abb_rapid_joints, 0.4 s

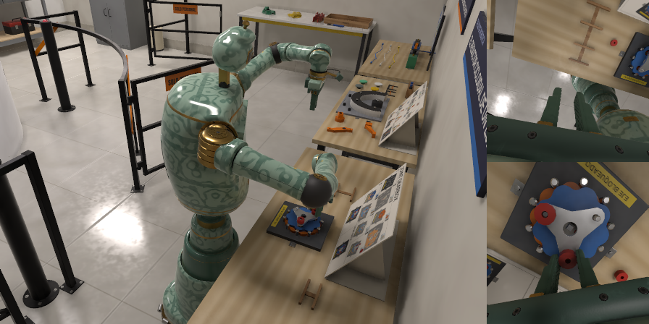R joints 88 29 -105 107 -127 88 -151, 409 -99 79, -1 1 -100, -43 90 1, 26. L joints 119 55 -92 114 -114 125 -2, 400 251 349, 0 0 -100, -31 -95 0, 22. Torso joints 382. Base. Camera 166 -1167 968, -3 84 -54, 100 6 4
T_ROB_R: MoveAbsJ [88.1,28.8,-105.0,106.6,-126.6,88.1,-151.2], vmax, fine, tool0;
T_ROB_R: g_MoveTo 26.2;
T_ROB_L: MoveAbsJ [119.3,55.3,-92.0,113.9,-114.1,125.4,-1.7], vmax, fine, tool0;
T_ROB_L: g_MoveTo 21.8;
Set_torso [382.4];
Set_base [0.0,0.0,0.0];

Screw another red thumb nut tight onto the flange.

T_ROB_R: MoveAbsJ [87.7,28.8,-105.3,106.5,-127.0,87.7,-151.0], vmax, fine, tool0;
T_ROB_R: g_MoveTo 0.4;
Set_base [0.0,-0.1,0.0];
